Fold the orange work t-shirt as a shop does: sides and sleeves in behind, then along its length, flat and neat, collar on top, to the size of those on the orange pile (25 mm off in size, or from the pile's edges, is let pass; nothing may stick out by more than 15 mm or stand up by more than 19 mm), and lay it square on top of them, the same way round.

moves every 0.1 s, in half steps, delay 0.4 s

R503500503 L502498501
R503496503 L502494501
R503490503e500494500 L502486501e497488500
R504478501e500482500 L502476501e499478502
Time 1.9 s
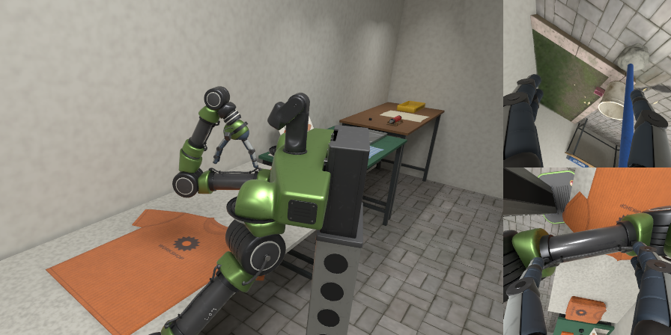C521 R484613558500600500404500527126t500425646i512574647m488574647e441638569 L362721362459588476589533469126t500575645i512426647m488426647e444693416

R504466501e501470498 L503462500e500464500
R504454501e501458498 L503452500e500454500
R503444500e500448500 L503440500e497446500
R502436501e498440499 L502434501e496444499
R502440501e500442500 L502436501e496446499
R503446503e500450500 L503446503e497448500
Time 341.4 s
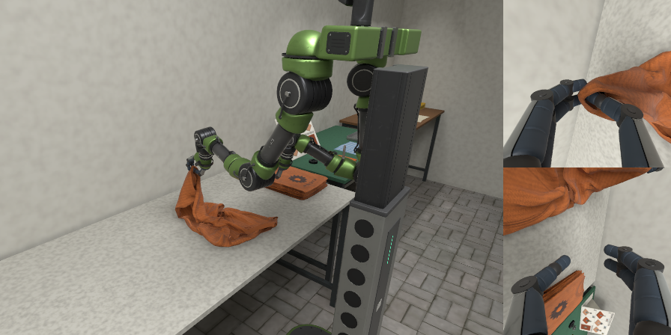C521 R515654641438561549442422524049t500466645i512533646m488533646e617635594 L431657644448561560558577472000t500503639i512491645m488493644e504623549

R501538498e494554500 L501536498e496548505
R501524498e494540500 L501522498e496536505
L501510498
hold
hold
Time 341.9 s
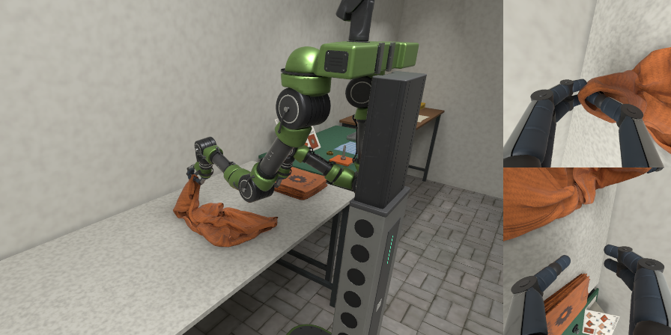C521 R514664641438561549442422524049t500466645i512533646m488533646e617646594 L431667644448561560558577472000t500503639i512491645m488493644e504633549

hold
hold
hold
hold
hold
hold
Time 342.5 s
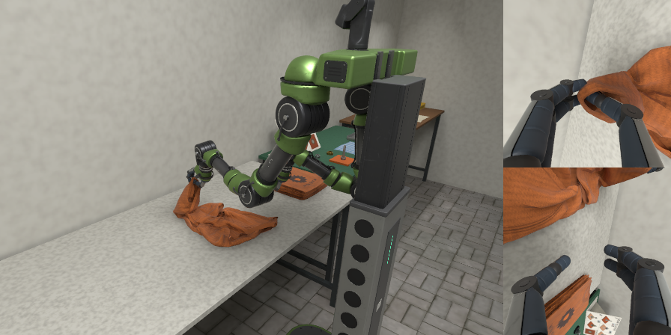C521 R514667641438561549442422524049t500466645i512533646m488533646e616651594 L431670644448561560558577472000t500503639i512491645m488493644e504638549

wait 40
B507500500
B520500500
B533500500
B540500500
L490508505 B539500500
B531500500
B517500500
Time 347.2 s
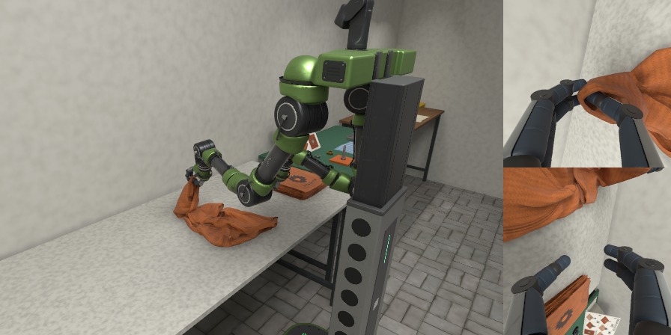C521 R510667645438561549442422524049t500466645i512533646m488533646e610651599 L427669647447560560557577472000t500503639i512491645m488493644e498638554

hold
hold
hold
hold
hold
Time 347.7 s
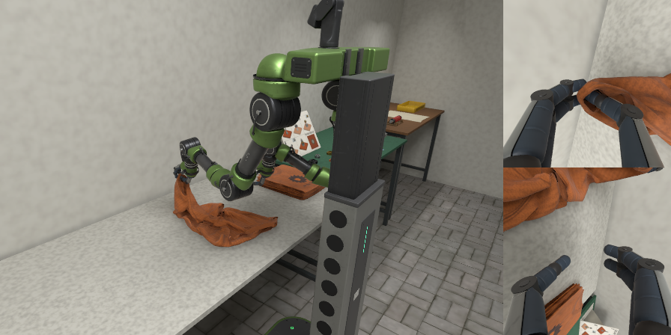C521 R497668655439562549441423524049t500466645i512533646m488533646e600650607 L414671657448561559558577472000t500503639i512491645m488493644e488639561

hold
hold
hold
hold
hold
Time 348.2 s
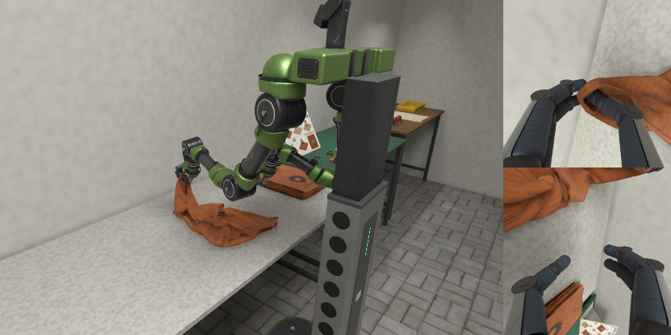C521 R498668654438562549442422524049t500466645i512533646m488533646e600651606 L415671656448561560558577472000t500503639i512491645m488493644e488638562

hold
hold
R500500497499498502500 L499510502498500499500
R502500494497496500500 L497522503497500497500
R504500493496494502500 L496532505497500495500
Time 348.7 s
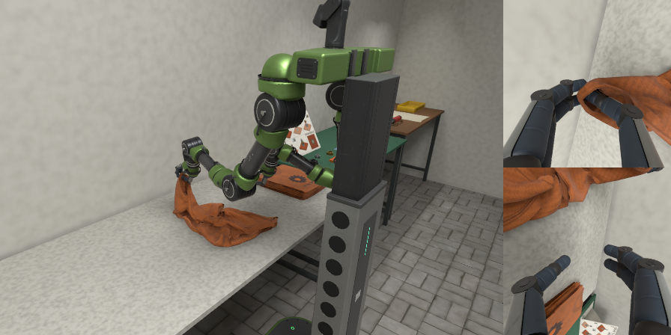C521 R499667654438561549442422524049t500466645i512533646m488533646e600651607 L415670656448561560557577472000t500503639i512491645m488493644e488638561

R502500494496494502500 L495538506497500495500
R502500494495494503500 L492544509497500495500
R502502494495492503500 L492548509495500493500
R502502494495492503500 L491552511495500493500
R502502494495492503500 L491552511495500493500
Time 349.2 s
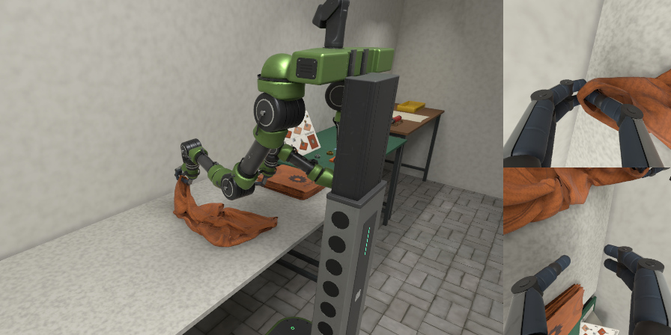C521 R499668653437562547442422524049t500466645i512533646m488533646e600651606 L415675657449563559559575471000t500503639i512491645m488493644e487637562

R501500493495492503500 L492552512494500495500
R502500491493492502500 L491552511494500495500
R502500491493492502500 L492552509494500495500
R502502494493492502500 L492550509495500493500
R502502494495492503500 L492548509495500493500
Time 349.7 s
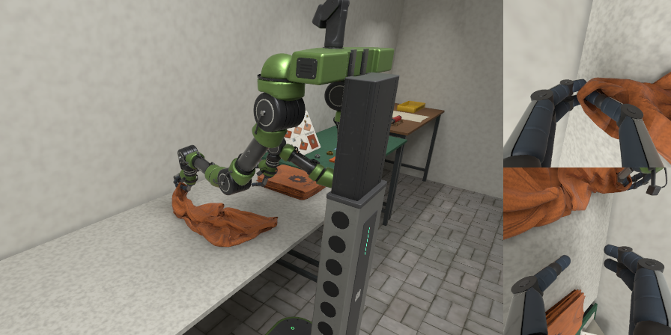C521 R499668652433562541442422524049t500466645i512533646m488533646e602650605 L412685659452567556562571468000t500503639i512491645m488493644e484634566

R502502494495492503500 L492544509495500493500
R502502494496492502500 L493540508495500493500
R501500493496494502500 L495534506
R501500496 L497522503
L500510500498500499500
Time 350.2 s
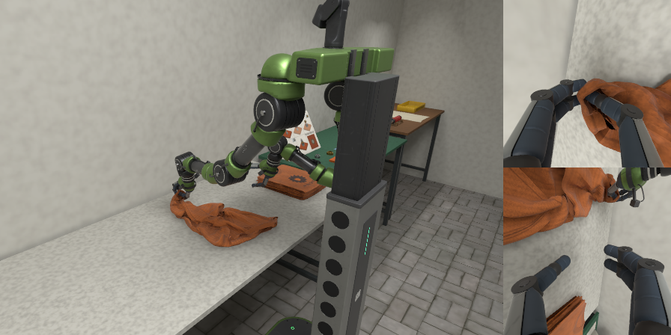C521 R499669651430563534442422524049t500466645i512533646m488533646e602650604 L410697662455571554566567466000t500503639i512491645m488493644e479628572

hold
hold
hold
hold
hold
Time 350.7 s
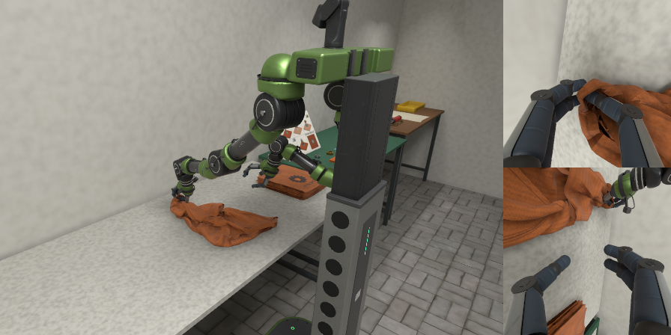C521 R499669650428563530442422524049t500466645i512533646m488533646e602650603 L409703663457574552567565464000t500503639i512491645m488493644e474621577

L503496497
hold
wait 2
Lt500483490i500519490m500518491
Lt500488494i500515493m500514494
Lt500490496i500512495m500511496
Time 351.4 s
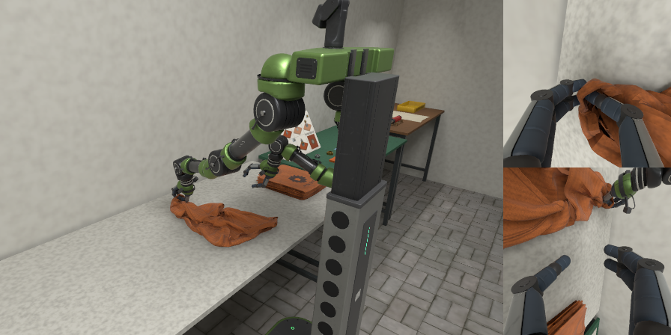C521 R499669650428563530442422524049t500466645i512533646m488533646e602650603 L410702663457574552567565464000t500503639i512491645m488493644e474620578

Lt500495499i500508497m500507497
Lt500505503i500499500m500498500
Lt500513505i500494501m500492502
Lt500514505i500493501m500492502
Lt500511503
Lt500507501i500495500m500495500
Li500496500m500496500
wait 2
L503496497
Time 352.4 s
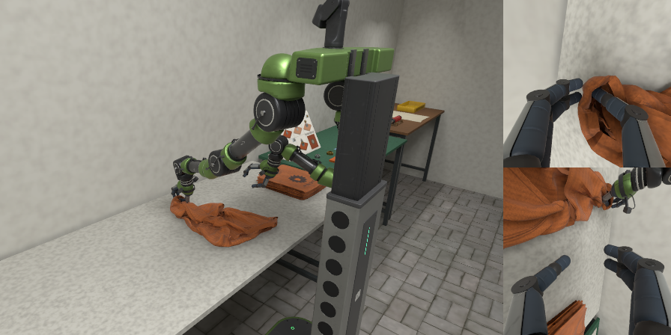C521 R499669650428563530442422524049t500466645i512533646m488533646e602650603 L410702663457574552567565464014t500516645i512485646m488485647e474621577

R498500496500498500500 L504486495
R495502493499498502500 L504474493t500501500i500499500m500498500
R492504491499496502500 L505462488502498501500
R491504487497498503500 L506458484t500504500i500497500m500496500
R487504484 L506452481t500503500m500497500
R484506481496500502500 L504448480502500501500t500504500i500496500m500497500
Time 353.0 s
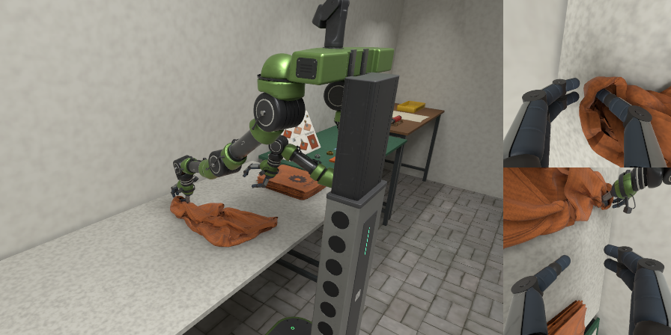C521 R499669650428563530442422524049t500466645i512533646m488533646e602650603 L410702663457574552567565464022t500520645i512481646m488481647e474621577

R479506479 L502446476503500503500t500503500i500496500m500497500
R476508476494498500500 L502446473t500504500i500496500m500496500
R473508474 L501448469503500503500t500504500i500496500m500496500
R472508471494498500500 L499450467i500496500m500496500
R472508471494500500500 L499456465502500504500t500503500i500496500m500496500
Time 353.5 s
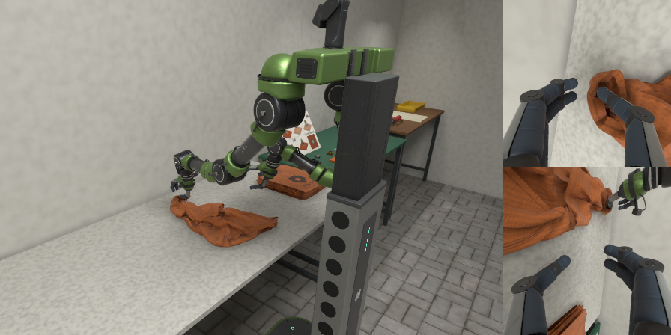C521 R496670648427563528443422525049t500466645i512533646m488533646e602650604 L410693660456573552567565465029t500524646i512478646m488477647e478628572

R472510471494500500500t500499500i500501500m500501500 L497462463t500503500i500496500
R471510472494502500500 L496468459i500498500m500498500
R470512471494502500500 L493470457502500501500t500503500i500498500m500498500
R470510471494502500500 L492472454502500501500t500502500
R471512470494502500500t500499500i500501500m500501500 L489474451503500503500t500502500i500498500m500498500
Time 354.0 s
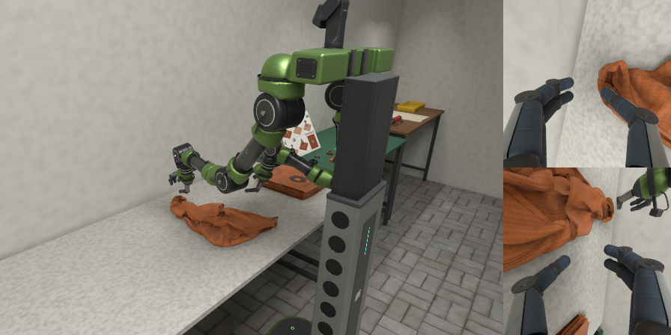C521 R490672642427563525442423527049t500466645i512533646m488533646e599651606 L410683654455571553566567466040t500529646i512472647m488472647e481633566

R471510470493502502500 L488474450m500498500
R471512470492502501500 L486476446t500502500i500498500m500498500
R471512470 L485476444500500503500m500498500
R470512471493500499500t500499500i500501500m500501500 L483478443500500503500t500502500i500498500m500498500
R470512471494500500500 L480480440
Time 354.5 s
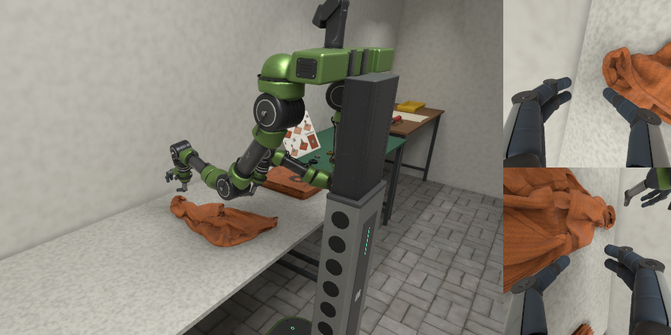C521 R484675636427564524443424531051t500466645i512533646m488533646e595651609 L409676645454570554565568467047t500533646i512469647m488469647e483637560

R470512471494502500500 L479482439503500503500t500502500i500498500m500498500
R471512472494502500500 L477484438i500498500
R472512471494502500500t500499500i500501500m500501500 L477484438t500502500i500498500m500498500
R474512472494502500500 L477486438502500501500
R474512475494502500500 L477488438t500502500i500498500m500498500
